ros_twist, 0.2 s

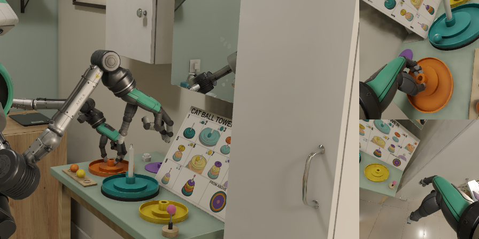R 428 -434 314, 0 0 -100, 100 0 0, 96, tips 15 -12 123, 23 106 124, 6 106 125, -10 40 66, -21 39 60. L 536 232 39, 0 0 -100, -84 54 0, 24, tips 15 -26 124, 24 -64 125, 6 -65 125, -10 -40 62, -21 -40 56. Base. Camera -13 -1717 696, 37 90 -24, 93 -37 5

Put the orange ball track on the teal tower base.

right_twist: {linear: {x: 0.000, y: 0.000, z: 0.000}, angular: {x: 0.00, y: 0.00, z: 0.00}}
right_gripper: {position: 0.096}
right_thumb: {thumb_x: 0.000, thumb_y: 0.000, thumb_z: 0.000}
right_index: {index_x: 0.000, index_y: 0.000, index_z: 0.000}
right_middle: {middle_x: 0.000, middle_y: 0.000, middle_z: 0.000}
right_ring: {ring_x: 0.000, ring_y: 0.000, ring_z: 0.000}
right_little: {little_x: 0.000, little_y: 0.000, little_z: 0.000}
left_twist: {linear: {x: -0.002, y: -0.010, z: 0.082}, angular: {x: 0.00, y: 0.00, z: 0.00}}
left_gripper: {position: 0.009}
left_thumb: {thumb_x: 0.000, thumb_y: 0.000, thumb_z: 0.000}
left_index: {index_x: 0.000, index_y: 0.000, index_z: 0.000}
left_middle: {middle_x: 0.000, middle_y: 0.000, middle_z: 0.000}
left_ring: {ring_x: 0.000, ring_y: 0.000, ring_z: -0.006}
left_little: {little_x: -0.001, little_y: -0.003, little_z: -0.006}
cmd_vel: {linear: {x: 0.000, y: 0.000}, angular: {z: 0.00}}
